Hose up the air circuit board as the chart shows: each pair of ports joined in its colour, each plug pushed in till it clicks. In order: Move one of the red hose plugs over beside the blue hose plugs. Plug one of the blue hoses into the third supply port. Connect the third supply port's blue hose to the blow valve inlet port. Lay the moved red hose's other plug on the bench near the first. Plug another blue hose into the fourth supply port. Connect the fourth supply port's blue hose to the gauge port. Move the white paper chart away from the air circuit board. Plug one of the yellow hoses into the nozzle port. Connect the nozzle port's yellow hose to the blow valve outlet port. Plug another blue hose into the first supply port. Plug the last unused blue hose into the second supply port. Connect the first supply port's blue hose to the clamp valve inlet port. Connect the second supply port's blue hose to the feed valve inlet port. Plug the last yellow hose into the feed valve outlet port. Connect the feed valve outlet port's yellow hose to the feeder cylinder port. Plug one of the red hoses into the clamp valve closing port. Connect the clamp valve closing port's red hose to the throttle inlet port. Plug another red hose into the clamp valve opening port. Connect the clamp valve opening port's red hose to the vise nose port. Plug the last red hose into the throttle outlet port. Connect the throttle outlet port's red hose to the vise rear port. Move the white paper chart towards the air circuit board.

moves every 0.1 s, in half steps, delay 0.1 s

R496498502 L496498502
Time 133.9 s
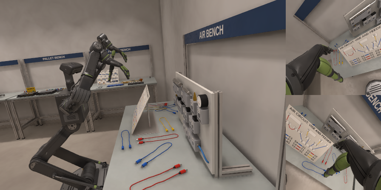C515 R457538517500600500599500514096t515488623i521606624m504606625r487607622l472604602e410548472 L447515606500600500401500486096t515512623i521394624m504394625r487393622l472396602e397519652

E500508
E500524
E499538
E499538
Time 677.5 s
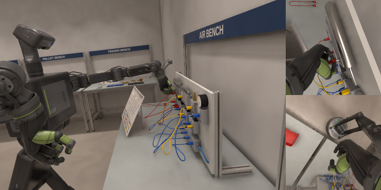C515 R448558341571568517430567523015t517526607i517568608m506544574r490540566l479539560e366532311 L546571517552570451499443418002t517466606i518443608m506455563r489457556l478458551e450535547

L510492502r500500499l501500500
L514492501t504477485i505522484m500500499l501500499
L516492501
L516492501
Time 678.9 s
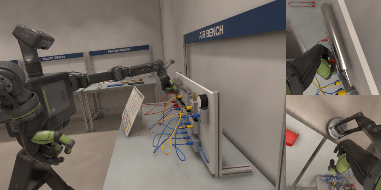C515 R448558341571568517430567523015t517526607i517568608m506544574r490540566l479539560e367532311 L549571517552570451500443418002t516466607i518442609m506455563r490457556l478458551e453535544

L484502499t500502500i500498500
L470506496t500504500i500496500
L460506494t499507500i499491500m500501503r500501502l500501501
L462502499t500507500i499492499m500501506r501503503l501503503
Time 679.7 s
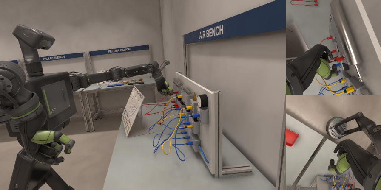C515 R448558341571568517430567523015t517526607i517568608m506544574r490540566l479539560e366532311 L542572516552570451499443418013t517473606i517434608m506456571r490460561l478461555e448536551

Lr500500502
Lr500500502
L496496501r500500502l500500502
Lr500500502
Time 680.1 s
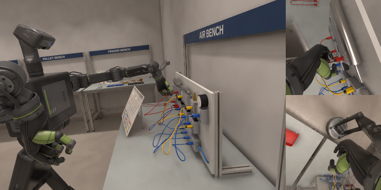C515 R448558341571568517430567523015t517526607i517568608m506544574r490540566l479539560e366532311 L542572516552570451499443418011t517472606i517434608m507456574r490460564l478460558e448536551

Lr500500502
L498498500l501501501
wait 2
Lt501495500i501505500
hold
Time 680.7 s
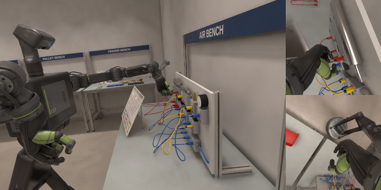C515 R448558341571568517430567523015t517526607i517568608m506544574r490540566l479539560e366532311 L542572516552570451499443418011t517472606i517435608m507456574r490460566l479461560e448536551

Li501505500
L498498502i500505500
Lt500499500i500504500
Lt500502500i500501500
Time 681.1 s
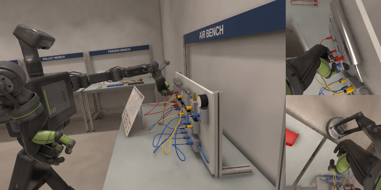C515 R448558341571568517430567523015t517526607i517568608m506544574r490540566l479539560e366532311 L542572516552570451499443418003t518466606i518441608m507456574r490460566l479461560e448536551

Lt500496498i501506497m500500499r500500499l500500499
Lt500497500i500501500m500500501r499500500
Lr500500501
Lt500496499i500504499m499500500r500500499
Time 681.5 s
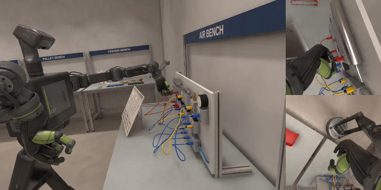C515 R448558341571568517430567523015t517526607i517568608m506544574r490540566l479539560e366532311 L542572516552570451499443418000t518464606i519445607m507456574r490460566l479461559e448536551

L502498500t501490494i502511493m500500497r500500497l500500498
L508498502t500499499i500502499m499500500r500499500l500499500
L512498500t499501502i499496502m500500501r500500501l500500501
L518496501i497495502
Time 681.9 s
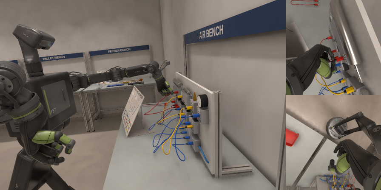C515 R448558341571568517430567523015t517526607i517568608m506544574r490540566l479539560e367532311 L542572516552570451500443418000t517462604i521446607m506456573r490460565l478461558e448536550

L518498501t501501503i498496502
L516498501
L516498503i498497502
Lt501499500
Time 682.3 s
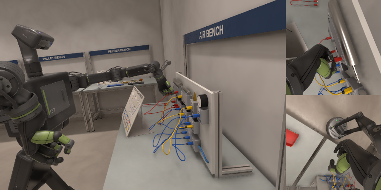C515 R447558341571568517430568523015t517526607i517568608m506544574r490540566l479539560e367532311 L543572516552570451500443418000t517464607i519443607m506456574r490460566l478461560e450536548

L510500502
L497500504
L491500502t500499499i498498502
Li499499501
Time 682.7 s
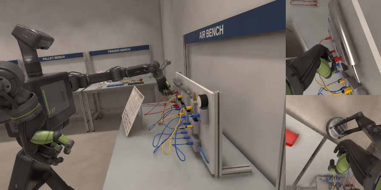C515 R448558341571568517430567523015t517526607i517568608m506544574r490540566l479539560e367532311 L543572516553570451499443418000t518463608i518441609m506456574r490460566l478461560e449536550

Li500502500
Lt500499499i500502499
hold
Lt500499499i500501499
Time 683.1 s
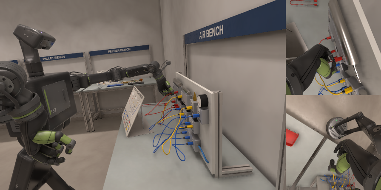C515 R448558341571568517430567523015t517526607i517568608m506544574r490540566l479539560e366532311 L543572516552570451499443418000t518463607i518442609m506456574r490460566l478461560e448536550

hold
hold
hold
hold
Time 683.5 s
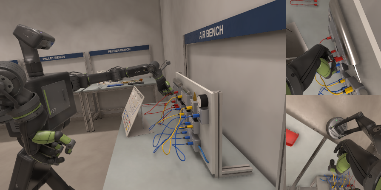C515 R448558341571568517430567523015t517526607i517568608m506544574r490540566l479539560e366532311 L543572516552570451499443418000t518463606i518443608m506456574r490460566l478461560e448536550

L482486511502502500500t500506500i499494500
L462476519504504503500t500511499i499489500
L439464529507508505500t500512500
L422460534513512509500t499507501
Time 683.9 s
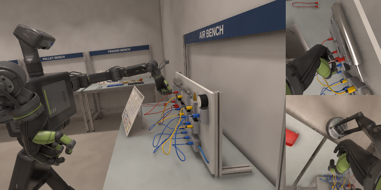C515 R448558341571568517430567523015t517526607i517568608m506544574r490540566l479539560e366532311 L537569518550572452499445417009t518470606i518435608m506456574r490460566l478461560e444534555

L414462536518518512500
L412466536520522514500
L413472538520524514500
L415474541518526514500
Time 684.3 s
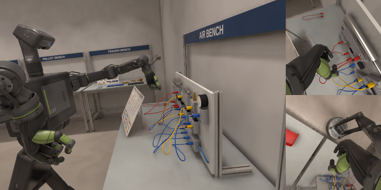C515 R448558342571568517430567523015t517526607i517568608m506544574r490540566l479539560e366532311 L519562526538581456491456411015t517475607i517432608m506456574r490460566l478461560e433531564

L423478540514524511500
L436482537511520506500
L454486528507516503500
L468490520506514503500
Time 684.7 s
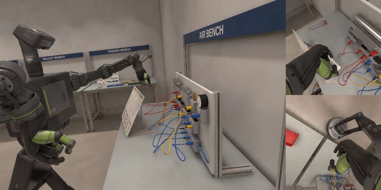C515 R448558342571568517430567523015t517526607i517568608m506544574r490540566l479539560e367532311 L505559534527587459480464409015t517475607i517432608m506456574r490460566l478461560e424531569

L484494511504508503500
hold
hold
hold
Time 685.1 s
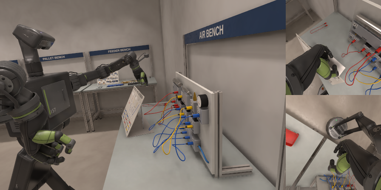C515 R448558342571568517430567523015t517526607i517568608m506544574r490540566l479539560e367532311 L501558537524589460475466409015t517475607i517432608m506456574r490460566l478461560e421531571

hold
hold
B500501500
B499505499
B498512497
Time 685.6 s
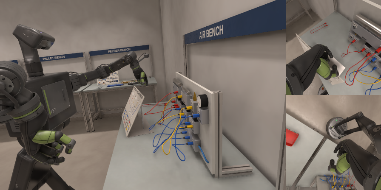C515 R448558342571568517430567523015t517526607i517568608m506544574r490540566l479539560e367532312 L501558537523589460475466409015t517475607i517432608m506456574r490460566l478461560e421531571

B498519495
B497525493
B496530492
B496535491
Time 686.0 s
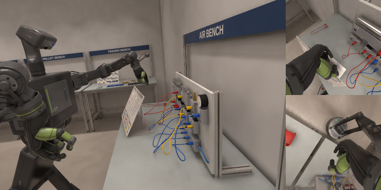C515 R447558349571568516430567524015t517526607i517568608m506544574r490540566l479539560e364532322 L502558543523589460474466410015t517475607i517432608m506456574r490460566l478461560e423531581

B496541490
B495546488
B494550487
B493554486
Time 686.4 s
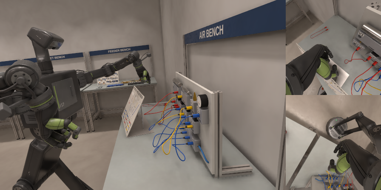C515 R444558365572568513431567527015t517526607i517568608m506544574r490540566l479539560e361532341 L506558557522589459471466411015t517475607i517432608m506456574r490460566l478461560e429531598

B493557485
B493561484
B493563483
B493565483
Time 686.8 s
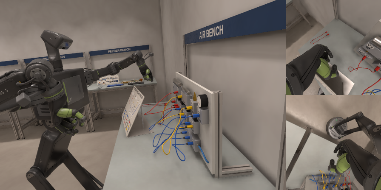C515 R441558387572568510432567530015t517526607i517568608m506544574r490540566l479539560e357532368 L512558576520589458467466412015t517475607i517432608m506456574r490460566l478461560e437531621

B492566483
B492567483
B492568482
B493567482
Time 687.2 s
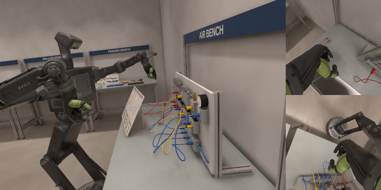C515 R440558412573568506434567533015t517526607i517568608m506544574r490540566l479539560e355532397 L520558597517589457462466414015t517475607i517432608m506456574r490460566l478461560e448531646

B493565483
B493564484
B493562484
B493559484
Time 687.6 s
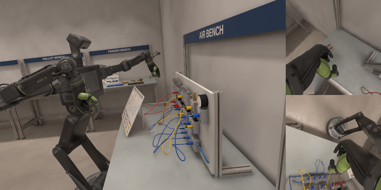C515 R440558437573568502436567536015t517526607i517568608m506544574r490540566l479539560e354532426 L530558618515589456458466416015t517475607i517432608m506456574r490460566l478461560e459531670

B493555486
B494552487
B495548488
B495543489
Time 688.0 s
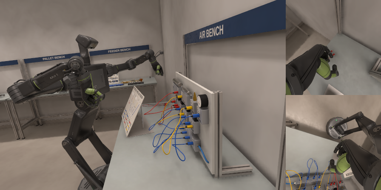C515 R440558458573568499437567539015t517526607i517568608m506544574r490540566l479539560e354532449 L538558635513589456454466418015t517475607i517432608m506456574r490460566l478461560e469531689

B495537490
B496532491
B497527493
L496496496 B497521495
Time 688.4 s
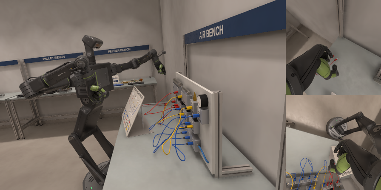C515 R441558471573568497438567541015t517526607i517568608m506544574r490540566l479539560e355532464 L544558646512589455452466419015t517475607i517432608m506456574r490460566l478461560e476531700

B498514496
B499508498
hold
hold
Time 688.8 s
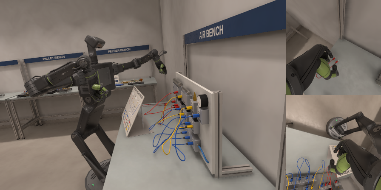C515 R442558476573568496439567541015t517526607i517568608m506544574r490540566l479539560e355532469 L546558649512589455451466420015t517475607i517432608m506456574r490460566l478461560e478531704

hold
hold
hold
L494520505502496498500
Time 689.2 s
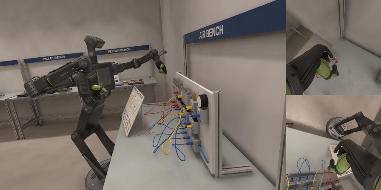C515 R442558476573568497439567541015t517526607i517568608m506544574r490540566l479539560e355532468 L546558649512589455451466420015t517475607i517432608m506456574r490460566l478461560e478531704

L490546505504492496500
L488574505509490493500
L488592505515490491500
L488602505521496488500
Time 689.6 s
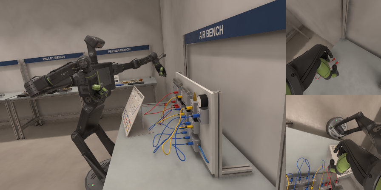C515 R442558476573568497439567541015t517526607i517568608m506544574r490540566l479539560e355532468 L545570650517590461455472415015t517475607i517432608m506456574r490460566l478461560e476534705

L491604507525502490500
L493602507528508494500
L493604507530512497500
L495604507528518501500
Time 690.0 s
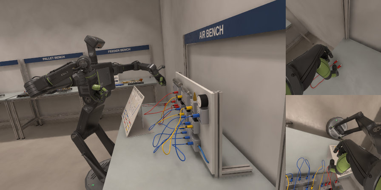C515 R442558476573568497439567541015t517526607i517568608m506544574r490540566l479539560e355532468 L544593652522595478452491413015t517475607i517432608m506456574r490460566l478461560e479539703

L497604508527522506500
L497602510523524510500e520522478
L497600510519524512500
L499586508515520509500
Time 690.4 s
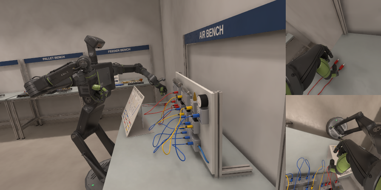C515 R442558476573568497439567541015t517526607i517568608m506544574r490540566l479539560e355532469 L543616654515599493438504422015t517475607i517432608m506456574r490460566l478461560e483544698

L496570504511514507500
L496546502
L496528502502502502500
L498514502
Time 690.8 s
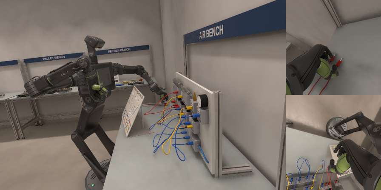C515 R442558476573568497439567541015t517526607i517568608m506544574r490540566l479539560e355532469 L543630655510600499431506428015t517475607i517432608m506456574r490460566l478461560e485549695

L498506500
hold
hold
hold
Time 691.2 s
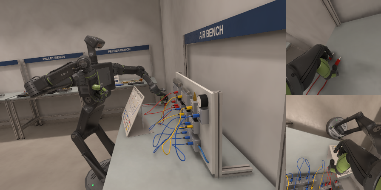C515 R442558476573568497439567541015t517526607i517568608m506544574r490540566l479539560e355532469 L543632655509600499431506428015t517475607i517432608m506456574r490460566l478461560e485549695

hold
L500496502500502500500
L500498500
L500498500500500500500
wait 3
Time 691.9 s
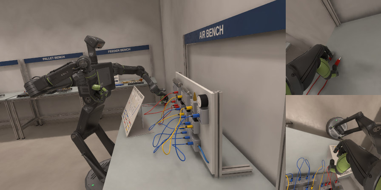C515 R442558476573568497439567541015t517526607i517568608m506544574r490540566l479539560e355532469 L543632655509600499431506428015t517475607i517432608m506456574r490460566l478461560e486549695

L513512493498498500500
L525524488496498502500
L519528490496498504500
L506524497
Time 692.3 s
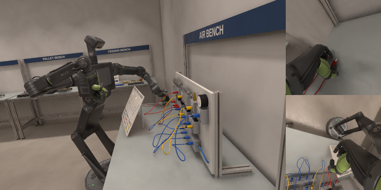C515 R442558476573568497439567541015t517526607i517568608m506544574r490540566l479539560e355532468 L547636653507600498432503427015t517475607i517432608m506456574r490460566l478461560e488551691

L498516502498498502500
L496508502498498500500
L492502501495488494500
L488500501493478491500
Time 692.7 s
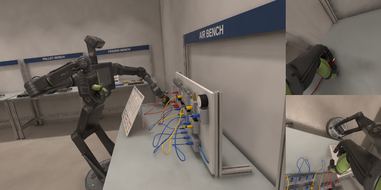C515 R442558476573568497439567541015t517526607i517568608m506544574r490540566l479539560e355532469 L546638653508600496435502424015t517474607i517432608m506456574r490460566l478461560e488553690

L486500503493470489500t501500500
L486500505493468489500
L488500505495472488500
L492502505495478490500t500501500
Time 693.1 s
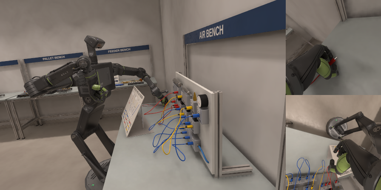C515 R442558476573568497439567541015t517526607i517568608m506544574r490540566l479539560e355532469 L544638653518598493453503412015t518474606i517432608m506456574r490460566l478461560e488554690

L492502505497480492500
L493502507497480492500t499501500
L496504504
L498506504500496498500
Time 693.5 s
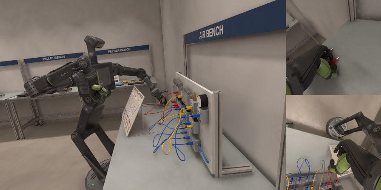C515 R442558476573568497439567541015t517526607i517568608m506544574r490540566l479539560e355532468 L544639654524597494464502407015t518474606i517432608m506456574r490460566l478461560e488556689

hold
Lt499501502
hold
Li499500500
hold
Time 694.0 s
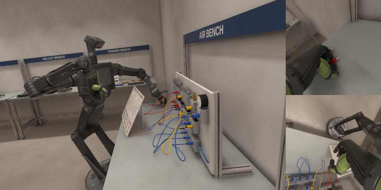C515 R441558476573568497439567541015t517526607i517568608m506544574r490540566l479539560e355532468 L544639654524597493465502406015t518474606i517432608m506456574r490460566l478461560e488556689

Lt499496501i500505500
Lt500496501i501505500
Lt500496501i501505500
L498506504i501505500
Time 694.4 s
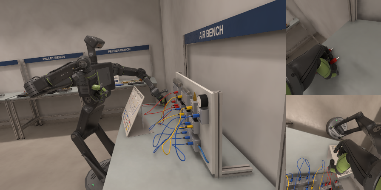C515 R441558476573568497439567541015t517526607i517568608m506544574r490540566l479539560e355532468 L544638654524597493465502406011t518472606i518436608m506456574r490460566l478461560e488556689

Lt500498501i501505500
Lt499498501i500505500
Lt499497501i500505500
Lt499496501i500505500
